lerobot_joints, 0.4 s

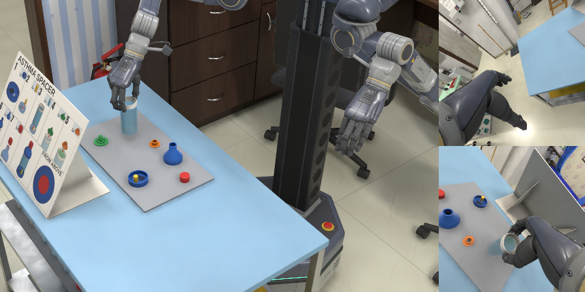R joints 69 83 -90 106 61 -61 37, 506 -274 134, 0 0 -100, 100 9 0, 43, tips 15 17 124, 24 75 125, 7 75 125, -10 40 60, -21 40 54. L joints 87 75 -49 112 78 -98 14, 393 393 275, 0 0 -100, -100 0 0, 96, tips 15 12 123, 21 -106 124, 4 -106 125, -13 -107 122, -28 -104 102. Torso joints 548. Base. Camera 1625 888 1251, -63 -46 -62, -61 79 4
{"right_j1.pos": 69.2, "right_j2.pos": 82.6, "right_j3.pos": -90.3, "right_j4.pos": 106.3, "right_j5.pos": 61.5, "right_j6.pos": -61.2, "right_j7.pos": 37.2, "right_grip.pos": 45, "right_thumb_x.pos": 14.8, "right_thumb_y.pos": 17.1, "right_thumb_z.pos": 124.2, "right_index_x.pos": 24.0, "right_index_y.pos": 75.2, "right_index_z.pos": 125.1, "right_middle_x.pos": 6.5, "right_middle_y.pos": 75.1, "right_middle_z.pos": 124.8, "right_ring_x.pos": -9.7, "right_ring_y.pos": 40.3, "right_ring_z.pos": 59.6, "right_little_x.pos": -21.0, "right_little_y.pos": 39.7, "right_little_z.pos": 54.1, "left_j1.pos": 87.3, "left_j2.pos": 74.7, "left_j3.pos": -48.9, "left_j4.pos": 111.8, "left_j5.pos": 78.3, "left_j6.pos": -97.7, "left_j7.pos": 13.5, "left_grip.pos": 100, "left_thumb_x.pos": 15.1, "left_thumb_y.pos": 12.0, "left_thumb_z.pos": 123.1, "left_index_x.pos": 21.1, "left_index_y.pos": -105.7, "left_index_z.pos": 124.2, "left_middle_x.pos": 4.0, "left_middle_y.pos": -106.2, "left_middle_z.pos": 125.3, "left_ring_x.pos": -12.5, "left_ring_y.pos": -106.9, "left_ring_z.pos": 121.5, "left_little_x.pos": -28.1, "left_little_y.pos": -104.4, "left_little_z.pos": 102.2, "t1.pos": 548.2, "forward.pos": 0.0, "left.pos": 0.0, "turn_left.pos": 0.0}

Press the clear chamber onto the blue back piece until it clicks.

{"right_j1.pos": 51.2, "right_j2.pos": 85.3, "right_j3.pos": -87.6, "right_j4.pos": 96.1, "right_j5.pos": 60.6, "right_j6.pos": -64.8, "right_j7.pos": 44.3, "right_grip.pos": 29, "right_thumb_x.pos": 17.9, "right_thumb_y.pos": 49.1, "right_thumb_z.pos": 115.1, "right_index_x.pos": 21.9, "right_index_y.pos": 57.7, "right_index_z.pos": 121.3, "right_middle_x.pos": 6.1, "right_middle_y.pos": 59.4, "right_middle_z.pos": 120.0, "right_ring_x.pos": -10.2, "right_ring_y.pos": 41.6, "right_ring_z.pos": 56.5, "right_little_x.pos": -21.0, "right_little_y.pos": 40.3, "right_little_z.pos": 52.1, "left_j1.pos": 87.3, "left_j2.pos": 75.0, "left_j3.pos": -48.7, "left_j4.pos": 111.8, "left_j5.pos": 78.6, "left_j6.pos": -97.8, "left_j7.pos": 13.6, "left_grip.pos": 100, "left_thumb_x.pos": 15.1, "left_thumb_y.pos": 12.0, "left_thumb_z.pos": 123.1, "left_index_x.pos": 21.1, "left_index_y.pos": -105.7, "left_index_z.pos": 124.2, "left_middle_x.pos": 4.0, "left_middle_y.pos": -106.2, "left_middle_z.pos": 125.3, "left_ring_x.pos": -12.5, "left_ring_y.pos": -106.9, "left_ring_z.pos": 121.5, "left_little_x.pos": -28.1, "left_little_y.pos": -104.4, "left_little_z.pos": 102.2, "t1.pos": 547.1, "forward.pos": 0.0, "left.pos": 0.0, "turn_left.pos": 0.0}
